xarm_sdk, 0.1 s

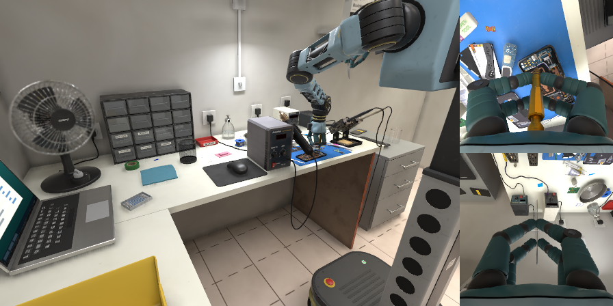R 473 -219 1169, 57 0 -82, 0 100 0, 0, tips 19 -7 130, 19 6 130, -19 9 130, -19 -7 131. L 430 -4 787, 0 0 -100, -90 45 0, 4, tips 19 10 108, 19 -11 109, -19 -6 107, -19 6 107. Base. Camera -331 857 1214, 82 -42 -39, -46 -89 -2
right.set_servo_cartesian([472.9, -219.4, 1169.1, -180.0, 34.9, -179.8])
right.set_gripper_position(0)
right.move_thumb(18.5, -7.0, 130.5)
right.move_index(18.6, 6.2, 130.4)
right.move_middle(-18.6, 8.6, 130.5)
right.move_ring(-18.6, -7.1, 130.6)
left.set_servo_cartesian([429.6, -4.4, 787.3, 180.0, -0.1, -116.5])
left.set_gripper_position(33)
left.move_thumb(18.6, 9.9, 108.5)
left.move_index(18.6, -10.5, 108.9)
left.move_middle(-18.6, -5.5, 106.9)
left.move_ring(-18.6, 5.7, 106.9)
base.move(0.0, 0.0, 0.0)

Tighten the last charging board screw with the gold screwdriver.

right.set_servo_cartesian([473.1, -219.7, 1168.9, -180.0, 34.9, -179.8])
right.move_thumb(18.5, -4.6, 129.0)
right.move_index(18.6, 3.1, 129.3)
right.move_middle(-18.6, 4.5, 128.7)
right.move_ring(-18.6, -3.0, 128.8)
left.set_servo_cartesian([435.2, -8.7, 784.7, 179.9, -0.1, -137.7])
left.set_gripper_position(0)
left.move_thumb(18.6, 4.8, 104.6)
left.move_index(18.6, -2.5, 102.7)
left.move_middle(-18.6, 0.4, 102.9)
left.move_ring(-18.6, -0.2, 102.9)
base.move(-0.1, 0.0, 0.0)
